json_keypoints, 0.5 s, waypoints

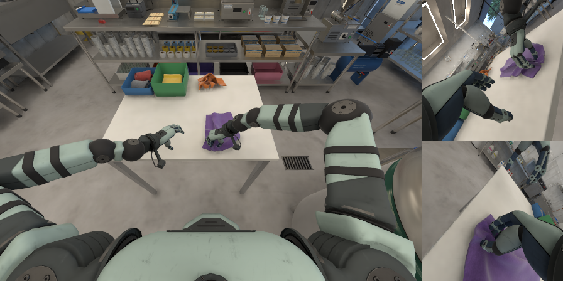R 495 -18 815, 0 1 -100, 18 98 1, 21, tips 13 22 104, 17 57 105, 3 55 105, -11 52 102. L 467 151 903, 31 -20 -93, -78 50 -37, 70, tips 12 2 105, 17 -81 106, 3 -81 106, -10 -81 102. Base. Head 0 56. Camera 125 1 1408, 56 0 -83, 0 -100 0
{"right": {"points": [494.9, -19.2, 934.9, 491.7, -38.4, 814.7, 499.1, 2.4, 815.1], "thumb": [12.7, 22.3, 104.1], "index": [17.3, 57.4, 105.3], "middle": [3.2, 55.2, 104.7], "ring": [-10.6, 51.8, 101.7]}, "left": {"points": [429.2, 174.6, 1014.4, 431.6, 173.0, 886.3, 501.9, 128.1, 919.7], "thumb": [12.5, 1.9, 104.5], "index": [17.3, -80.5, 105.6], "middle": [3.0, -80.6, 105.6], "ring": [-10.4, -81.1, 102.1]}, "base": [0.0, 0.0, 0.000], "head": [0.000, 0.978]}

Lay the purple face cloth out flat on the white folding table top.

{"right": {"points": [484.3, -13.8, 933.5, 482.0, -33.4, 813.3, 487.0, 8.1, 813.7], "thumb": [13.2, 21.7, 104.5], "index": [17.3, 57.6, 105.4], "middle": [3.2, 56.3, 105.1], "ring": [-10.6, 51.7, 101.6]}, "left": {"points": [429.8, 174.5, 1014.4, 431.9, 173.0, 886.2, 502.4, 128.0, 919.5], "thumb": [12.5, 1.8, 104.5], "index": [17.3, -81.1, 105.5], "middle": [3.0, -80.8, 105.6], "ring": [-10.4, -81.3, 102.0]}}
